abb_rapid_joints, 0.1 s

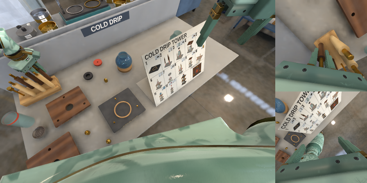R joints 124 72 -85 129 -117 136 19, 350 -306 1100, 0 0 -100, -18 -98 0, 110. L joints 82 35 -75 39 -133 97 36, 630 408 825, 1 0 -100, -88 47 0, 21. Torso joints 280. Base. Camera 152 -16 1296, 45 -11 -89, -24 -97 0
T_ROB_R: MoveAbsJ [124.0,72.2,-84.5,128.6,-116.9,136.2,19.5], vmax, fine, tool0;
T_ROB_R: g_MoveTo 110.0;
T_ROB_L: MoveAbsJ [81.9,34.6,-74.9,38.9,-132.6,97.3,35.6], vmax, fine, tool0;
T_ROB_L: g_MoveTo 21.1;
Set_torso [280.3];
Set_base [0.0,0.0,0.0];

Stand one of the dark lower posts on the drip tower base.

T_ROB_R: MoveAbsJ [124.1,72.3,-84.5,128.7,-116.9,136.2,19.5], vmax, fine, tool0;
T_ROB_L: MoveAbsJ [84.2,36.7,-75.8,42.9,-133.1,100.5,36.2], vmax, fine, tool0;
T_ROB_L: g_MoveTo 0.0;
Set_base [-0.1,0.1,0.0];
